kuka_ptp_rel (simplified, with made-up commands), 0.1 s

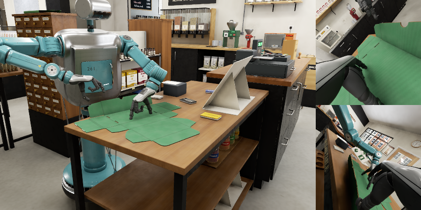R joints 122 74 -136 135 54 -4 23, 412 -150 106, 24 40 -89, 45 76 47, 48, tips 15 4 122, 15 91 124, 6 44 74. L joints 69 8 -50 59 75 -75 -54, 577 5 12, 1 -1 -100, -3 100 -1, 75, tips 15 16 121, 15 -105 124, 6 -44 75. Torso joints 244. Base. Camera 1520 -668 425, -73 61 -30, 64 77 0

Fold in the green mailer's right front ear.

R: PTP_REL {A1 -3.61, A2 -1.62, A3 1.67, A4 -2.74, A5 -1.65, A6 1.85, A7 0.62}
R: GRIP(55.7)
R: SET_thumb({thumb_x 1.6, thumb_y 0.3, thumb_z -0.1})
L: GRIP(60.5)
